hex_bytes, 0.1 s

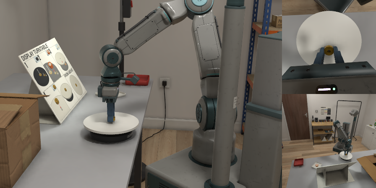R -99 510 1340, 0 100 0, -5 0 -100, 27. Base. Camera 580, 1 30 95, 100 -2 0

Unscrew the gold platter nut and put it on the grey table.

8008018008158097EFA09800800800
